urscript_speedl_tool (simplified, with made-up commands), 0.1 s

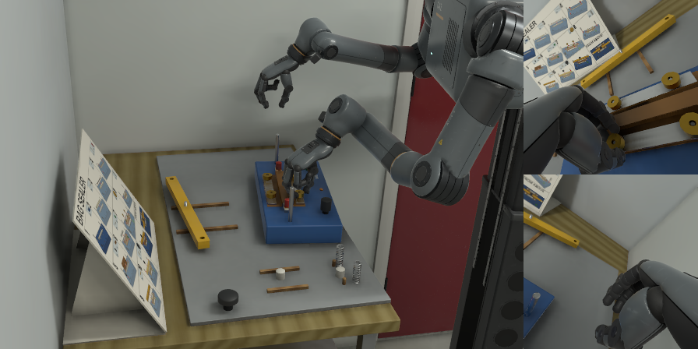R 54 631 1763, 0 100 1, -100 0 -3, 27, tips 17 25 123, 25 68 124, 6 69 124, -13 40 66. L 118 749 1464, 1 100 0, 90 -1 43, 19, tips 17 -28 124, 25 -64 125, 6 -63 125, -13 -40 67. Base. Camera 840, 1 44 90, 100 -3 0

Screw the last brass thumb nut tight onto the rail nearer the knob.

right: speedl(in_tool([0.000, 0.000, 0.000, 0.00, 0.00, 0.00]), a=5)
right: rq_move(183)
right: set_thumb([0.000, 0.000, 0.000])
right: set_index([0.000, 0.000, 0.000])
right: set_middle([0.000, 0.000, 0.000])
right: set_ring([0.000, 0.000, 0.000])
left: speedl(in_tool([0.000, 0.000, 0.000, 0.01, -0.01, 1.87]), a=5)
left: rq_move(248)
left: set_thumb([0.000, -0.050, -0.009])
left: set_index([0.000, 0.030, -0.009])
left: set_middle([0.000, 0.023, -0.009])
left: set_ring([0.001, 0.000, -0.023])
set_base([0.000, 0.000, 0.00])
